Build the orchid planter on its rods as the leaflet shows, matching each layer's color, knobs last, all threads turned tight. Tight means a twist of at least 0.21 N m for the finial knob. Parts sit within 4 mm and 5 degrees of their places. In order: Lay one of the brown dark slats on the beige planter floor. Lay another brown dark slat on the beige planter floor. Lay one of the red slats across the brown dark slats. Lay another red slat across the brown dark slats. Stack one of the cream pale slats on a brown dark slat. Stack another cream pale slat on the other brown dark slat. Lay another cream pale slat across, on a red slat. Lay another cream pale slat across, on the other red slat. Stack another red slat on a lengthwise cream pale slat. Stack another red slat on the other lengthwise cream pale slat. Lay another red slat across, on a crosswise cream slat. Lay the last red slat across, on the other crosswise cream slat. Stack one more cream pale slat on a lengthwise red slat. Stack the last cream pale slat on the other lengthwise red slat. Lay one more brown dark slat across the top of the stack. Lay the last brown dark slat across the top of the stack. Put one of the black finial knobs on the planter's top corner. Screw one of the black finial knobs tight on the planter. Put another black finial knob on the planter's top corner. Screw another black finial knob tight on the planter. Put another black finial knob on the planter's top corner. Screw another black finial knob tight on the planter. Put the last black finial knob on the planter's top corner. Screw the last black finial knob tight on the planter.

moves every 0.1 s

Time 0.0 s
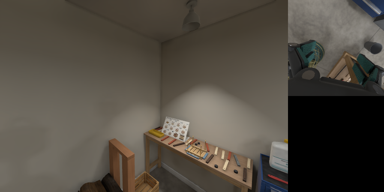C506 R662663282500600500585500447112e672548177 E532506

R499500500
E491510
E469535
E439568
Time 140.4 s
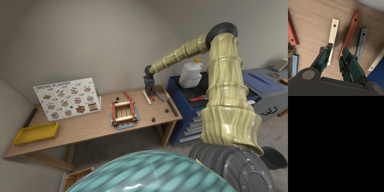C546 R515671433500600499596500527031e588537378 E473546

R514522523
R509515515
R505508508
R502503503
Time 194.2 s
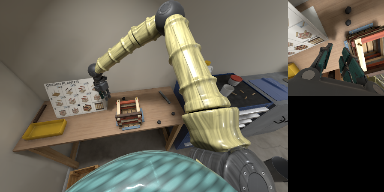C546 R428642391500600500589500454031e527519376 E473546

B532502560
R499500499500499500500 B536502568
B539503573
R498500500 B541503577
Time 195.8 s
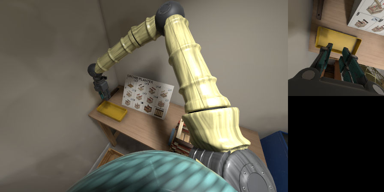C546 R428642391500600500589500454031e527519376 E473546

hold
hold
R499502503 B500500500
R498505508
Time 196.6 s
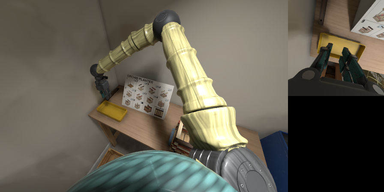C546 R426648399500600500589500454031e525527379 E473546

R490530545501499503500
R489532548502499503500e487536508
R490533549502499502500e485537506
R492532548502499502500e486540506
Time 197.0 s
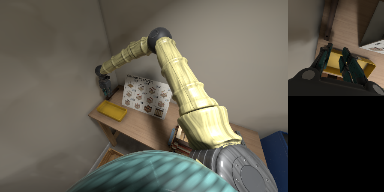C546 R422663422497600501590503456031e520544383 E473546

R496532546e488540505
R500530543
R502525536
R501519527
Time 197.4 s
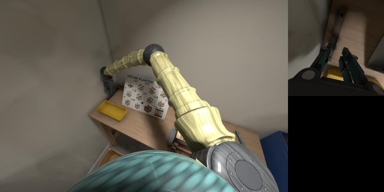C546 R422676440496600501590504456031e515561385 E473546

R501512518
R501507511
R500502505
R500501501
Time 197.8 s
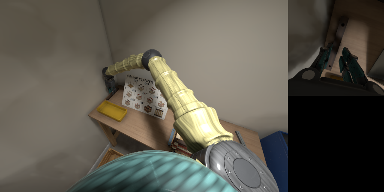C546 R423680446495600502590505456031e513566385 E473546

hold
hold
hold
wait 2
R498502500
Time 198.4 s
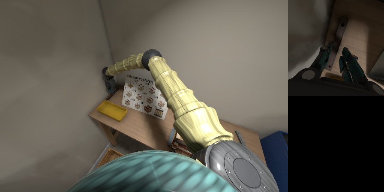C546 R423680446495600502590505456031e513566385 E473546

R496505501
R496507501
R497507500
R499508500
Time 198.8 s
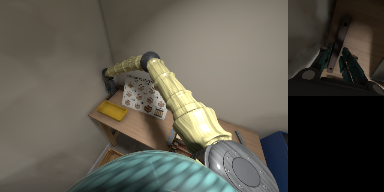C546 R421683446496600502590505456031e511569384 E473546

R500511500
R500510500
R499506499
R499501500
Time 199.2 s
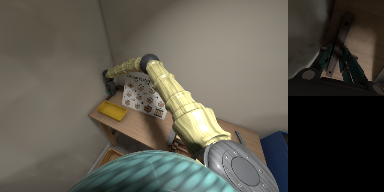C546 R421687446496600502590505456031e511572384 E473546

R500500499
hold
hold
R500500500500500500469
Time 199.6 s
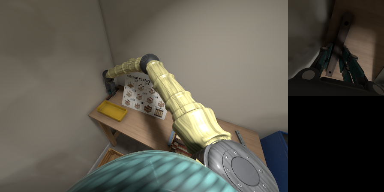C546 R421687446495600502590505456031e511572384 E473546

R500499500
hold
hold
hold
R500495500
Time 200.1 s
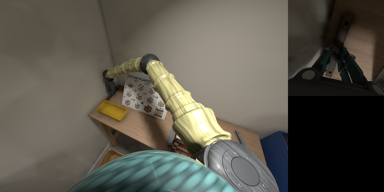C546 R421686446495600502590505456021e511572384 E473546

R501489499
R502478498
R503470494e508473501
R502463483
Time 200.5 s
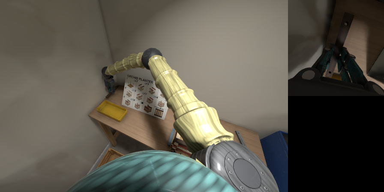C546 R422676444495600503590506456021e513565384 E473546

R501462467499500499500
R499466453498500498500
R499471445498500497500
R502473443498500497500
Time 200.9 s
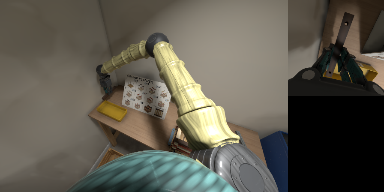C546 R422662424497600502590503456021e519547384 E473546

R507473445498502497500e508460492
R512476454498511498500e508462491
R515480463498521498500
R518483471498526499500
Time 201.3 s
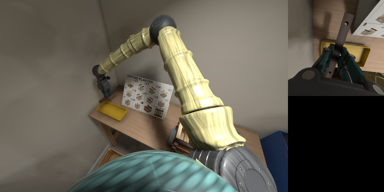C546 R426653407499600501582501442021e523530380 E473546

R519484475499528500500
R523484477499529500500
R524484478499528499500
R523485480499527499500e510468486
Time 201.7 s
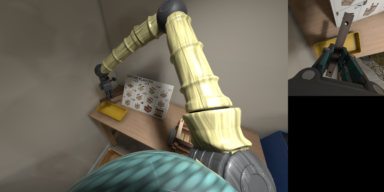C546 R435646397499600500551501414021e529517375 E473546

R521486482499526499500
R518488484500522499500
R515491488500517499500
R509493492500511500500
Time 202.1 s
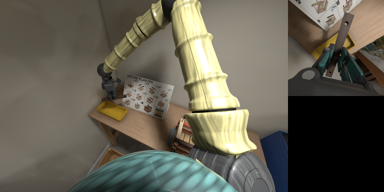C546 R443641389500600500519500402021e532505370 E473546

R505496495499507500500
hold
hold
R500499500
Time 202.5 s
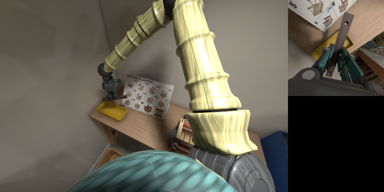C546 R444640388500600499514500401021e533504369 E473546

hold
hold
hold
B497500497
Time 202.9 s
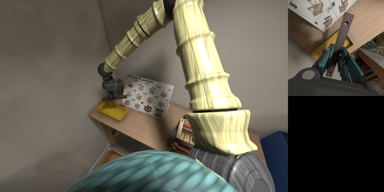C546 R444640388500600500515500401021e533504369 E473546

B490500488
B479500475
R503497497 B468501461
R504497497 B458502449
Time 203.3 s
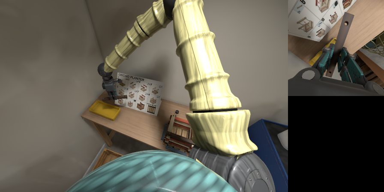C546 R444640388500600499515499401021e529504371 E473546

B450503440
R501499499 B443503434
B439504430
R500499498501500500500 B437504426
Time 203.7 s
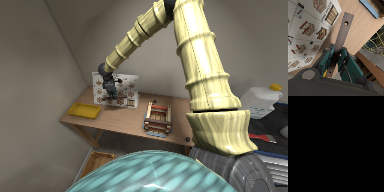C546 R445640389500600499515499401021e527504372 E473546

B436504426
B439504429
B443504433
R498500500 B450503441
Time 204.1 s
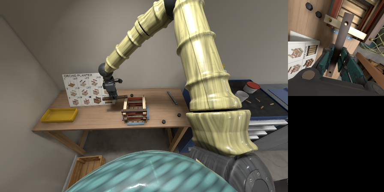C546 R445640389499600500515500401021e528504372 E473546

B458502453
R497501500 B468501464
R496501500 B479501476
B490501488
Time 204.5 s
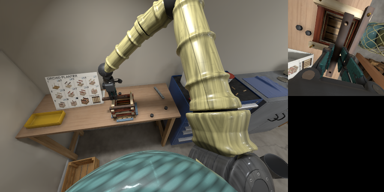C546 R444640389499600500515501401021e532504369 E473546

R497501501
hold
hold
hold
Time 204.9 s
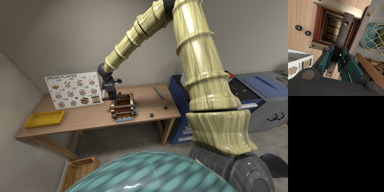C546 R444640388500600500515500401021e533504369 E473546

R503499503 B500500500
R505500510
R509500520
R513500527
